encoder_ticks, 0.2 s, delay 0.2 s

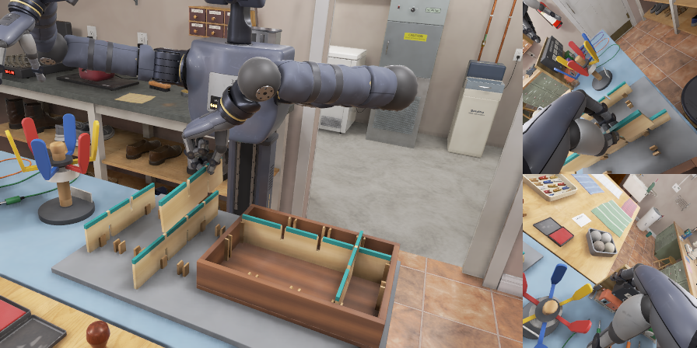R joints 101 55 -64 100 -103 97 -139, 550 -284 303, 0 0 -100, 100 0 0, 96, tips 15 -12 123, 21 106 124, 4 106 125, -13 107 122, -28 104 102. L joints 108 47 -98 94 131 -69 -50, 505 136 180, -1 -1 -100, 4 100 -1, 0, tips 15 -40 124, 23 -55 125, 7 -55 125, -9 -41 57, -21 -40 52. Torso joints 654. Camera 1167 475 513, -86 -29 -42, -35 93 7
3201,2673,1323,3183,871,3152,462,96,15,-12,123,21,106,124,4,106,125,-13,107,122,-28,104,102,3279,2581,930,3113,3542,1261,1477,0,15,-40,124,23,-55,125,7,-55,125,-9,-41,57,-21,-40,52,654

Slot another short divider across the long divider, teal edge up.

3201,2673,1323,3183,871,3152,463,96,15,-12,123,21,106,124,4,106,125,-13,107,122,-28,104,102,3270,2713,934,3049,3571,1126,1334,0,17,-60,116,22,-46,122,5,-45,120,-10,-42,56,-21,-41,52,654
